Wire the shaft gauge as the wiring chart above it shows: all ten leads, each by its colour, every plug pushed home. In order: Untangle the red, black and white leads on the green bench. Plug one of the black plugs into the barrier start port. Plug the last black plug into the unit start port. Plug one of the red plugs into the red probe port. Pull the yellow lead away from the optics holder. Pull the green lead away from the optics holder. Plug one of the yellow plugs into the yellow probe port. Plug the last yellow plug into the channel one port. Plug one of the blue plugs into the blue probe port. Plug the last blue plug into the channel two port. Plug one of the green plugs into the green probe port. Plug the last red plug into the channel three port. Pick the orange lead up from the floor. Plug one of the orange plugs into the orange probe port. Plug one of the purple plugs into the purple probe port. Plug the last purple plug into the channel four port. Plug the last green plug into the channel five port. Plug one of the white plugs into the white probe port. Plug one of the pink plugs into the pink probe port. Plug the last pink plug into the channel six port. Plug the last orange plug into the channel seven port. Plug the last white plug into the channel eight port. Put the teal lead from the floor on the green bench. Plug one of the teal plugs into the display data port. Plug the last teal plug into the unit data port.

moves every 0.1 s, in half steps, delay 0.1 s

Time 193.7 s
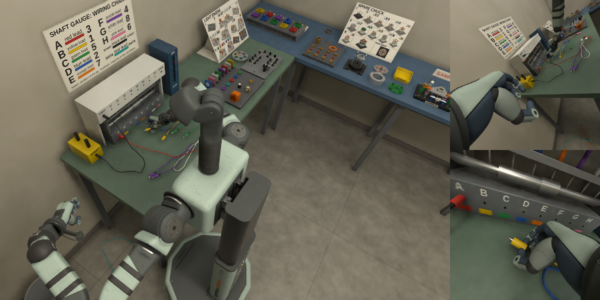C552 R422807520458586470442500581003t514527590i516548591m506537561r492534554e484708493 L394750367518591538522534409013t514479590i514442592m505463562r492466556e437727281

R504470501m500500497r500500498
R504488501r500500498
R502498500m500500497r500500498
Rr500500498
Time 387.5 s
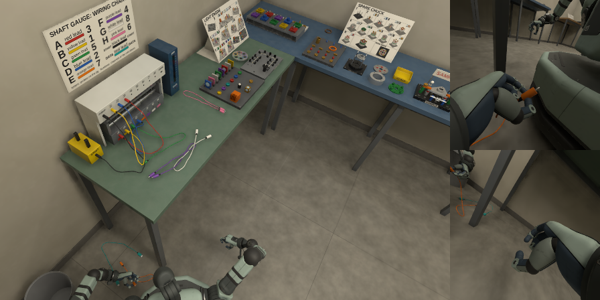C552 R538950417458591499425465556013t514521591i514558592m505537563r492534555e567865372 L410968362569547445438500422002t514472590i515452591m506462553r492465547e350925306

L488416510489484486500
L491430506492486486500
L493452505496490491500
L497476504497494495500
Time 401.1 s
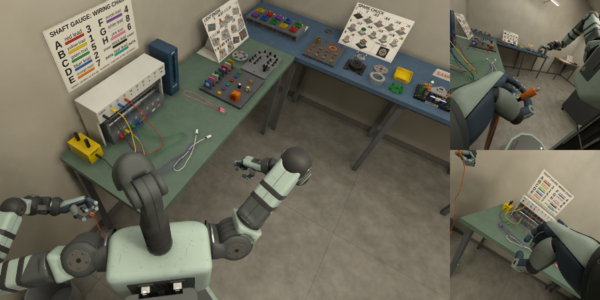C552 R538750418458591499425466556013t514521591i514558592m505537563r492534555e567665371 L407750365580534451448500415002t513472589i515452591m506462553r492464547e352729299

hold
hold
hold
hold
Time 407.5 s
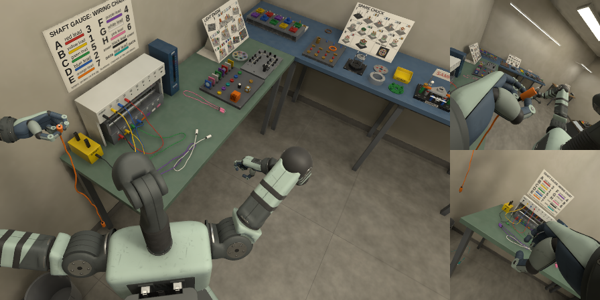C552 R538750418458591499425466556013t514521591i514558592m505537563r492534555e567665371 L412649373592514463463500407001t513472589i515453591m506462553r492464547e350699318

hold
hold
hold
hold
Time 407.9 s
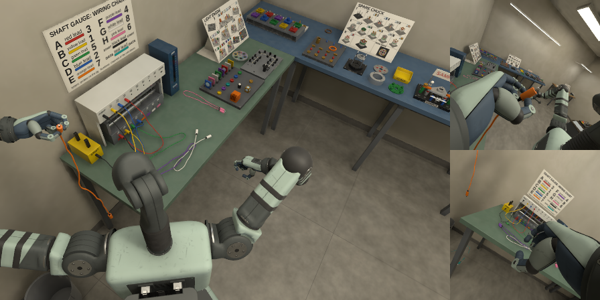C552 R538750418458591499425466556013t514521591i514558592m505537563r492534555e567665371 L412649373592514463463500407001t513472589i515453591m506462553r492464547e350699318

hold
Lt502486492
hold
hold
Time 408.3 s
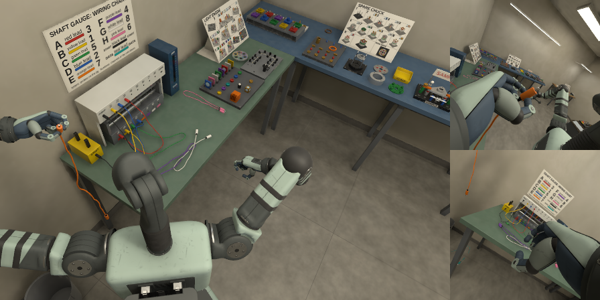C552 R538750418458591499425466556013t514521591i514558592m505537563r492534555e567665371 L412649373592514463463500407001t513471589i515453591m506462553r492464547e350699318

hold
hold
Lt502488495
hold
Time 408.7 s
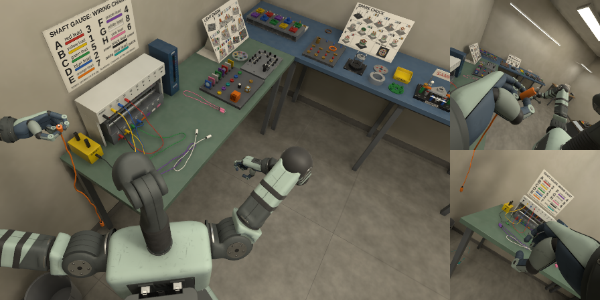C552 R538750418458591499425466556013t514521591i514558592m505537563r492534555e567665371 L412649373592514463463500407001t513470588i515452592m506462553r492464547e350699318

hold
hold
hold
hold
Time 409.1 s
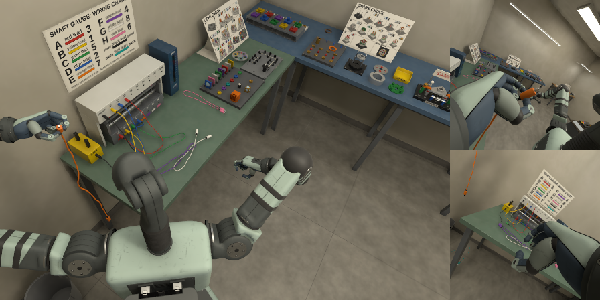C552 R538750418458591499425466556013t514521591i514558592m505537563r492534555e567665371 L412649373592514463463500407001t512471588i515452592m506462553r492464547e350699318

hold
hold
hold
hold
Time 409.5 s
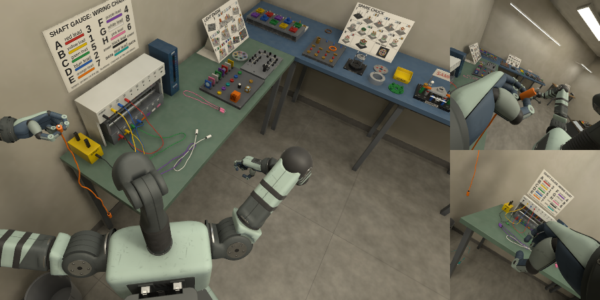C552 R538750418458591499425466556013t514521591i514558592m505537563r492534555e567665371 L412649373592514463463500407001t512471588i515452592m506462553r492464547e350699318

hold
hold
hold
hold
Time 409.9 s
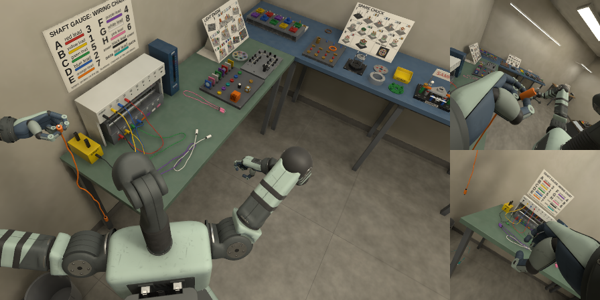C552 R538750418458591499425466556013t514521591i514558592m505537563r492534555e567665371 L412649373592514463463500407001t512471588i515452592m506462553r492464547e350699318

hold
hold
hold
hold
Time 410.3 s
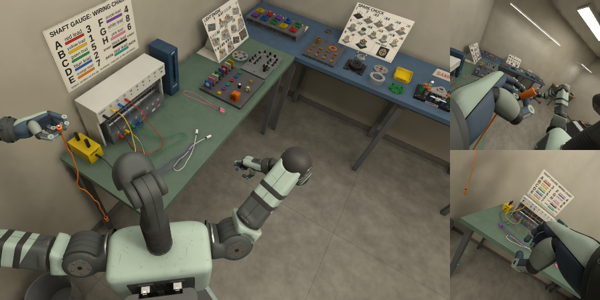C552 R538750418458591499425466556013t514521591i514558592m505537563r492534555e567665371 L412649373592514463463500407001t512471588i515452592m506462553r492464547e350699318

hold
hold
hold
hold
hold
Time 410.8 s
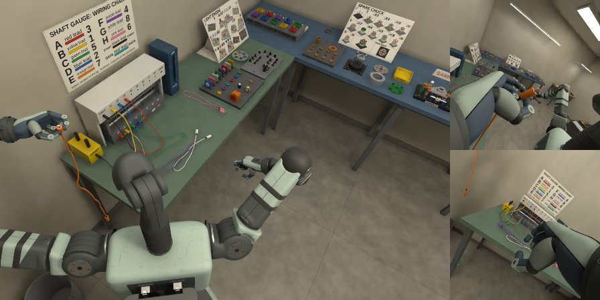C552 R538750418458591499425466556013t514521591i514558592m505537563r492534555e567665371 L412649373592514463463500407001t512471588i515452592m506462553r492464547e350699318

Lt503488495i503514490
B501499500
B504496500
B510491501
Lt504487494i502514491 B516486502
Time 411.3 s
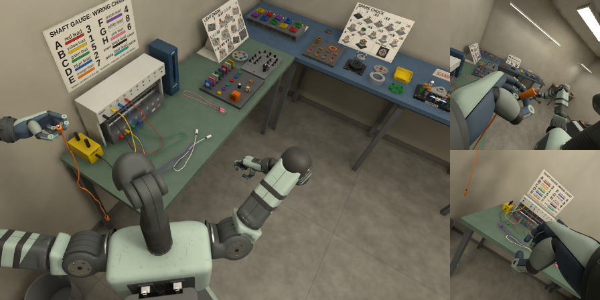C552 R538750418458591499425466556013t514521591i514558592m505537563r492534555e567665372 L413649373592514463463500407001t512471588i516452591m506462553r492464547e351699318

B523480503
B529474503
B534469503
B539465504
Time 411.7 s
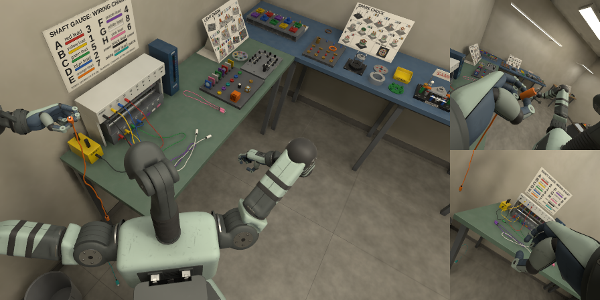C552 R543750428458591499424466555013t514521591i514558592m505537563r492534555e573665383 L418649382592514464463500407001t513471588i517452591m506462553r492464547e357699327

B543462505
B547458505
B550455505
B553453505
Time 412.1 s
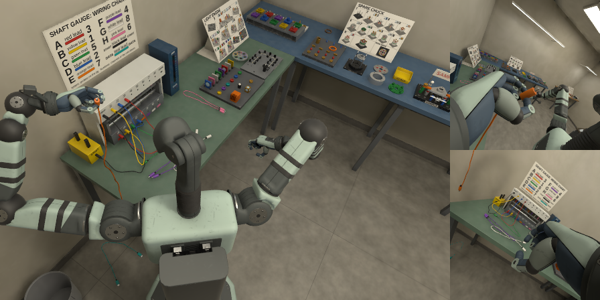C552 R556750452458591498423466554013t514521591i514558592m505537563r492534555e588665410 L432649404593514465465500406001t513471588i517452591m506462553r492464547e373699351

B554452506
B555451506
B555450506
B555451506
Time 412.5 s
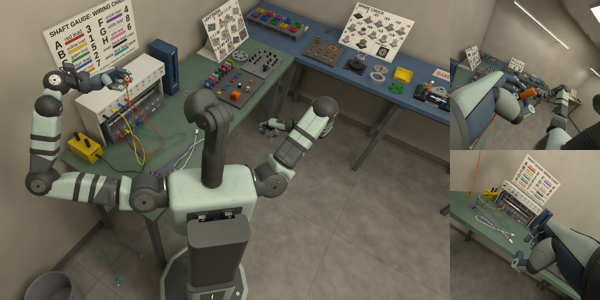C552 R571750479458591497422466553013t514521591i514558592m505537563r492534555e603665437 L448649429593514467466500406001t513471588i517452591m506462553r492464547e389699375

B553453506
B551454505
B548456505
B545460505
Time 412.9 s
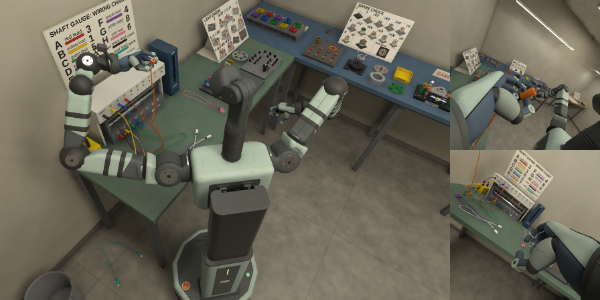C552 R583750502458591497422466552013t514521591i514558592m505537563r492534555e614665457 L460649451594514468468500405001t513471588i517452591m506462553r492464547e401699392

B541464504
B536468503
B530473503
B524479503
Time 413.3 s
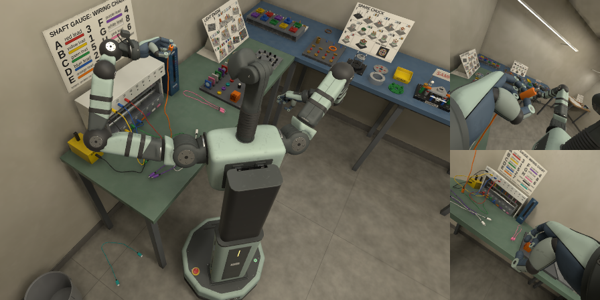C552 R593750523458591496421465551013t514521591i514558592m505537563r492534555e625665478 L472649470594514469469500405001t513471588i517452591m506462553r492464547e412699411

B518484502
B512489501
B506494501
hold
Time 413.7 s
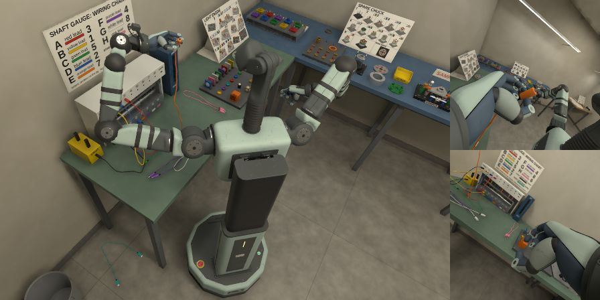C552 R598750533458591496421465550013t514521591i514558592m505537563r492534555e630665489 L477649479594514470469500405001t513471588i517453591m506462553r492464547e418699420

hold
hold
hold
hold
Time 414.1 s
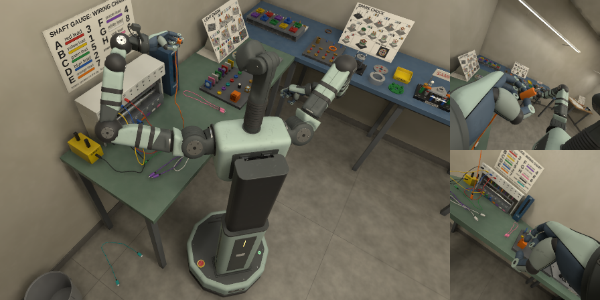C552 R598750532458591496421465550013t514521591i514558592m505537563r492534555e630665489 L476649479594514470469500405001t513471588i517453591m506462553r492464547e418699420

hold
hold
hold
hold
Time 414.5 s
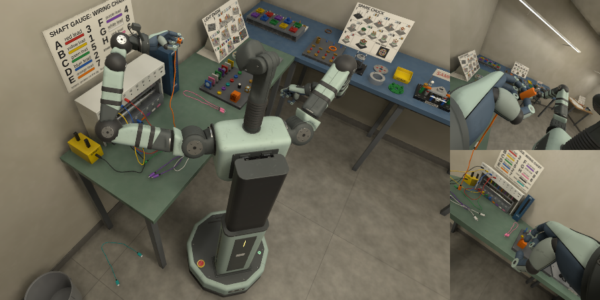C552 R598750533458591496421466550013t514521591i514558592m505537563r492534555e630665489 L476649479594514470469500405001t513471588i517453591m506462553r492464547e418699420

hold
hold
L502500511500496500500
L504502523500494500500
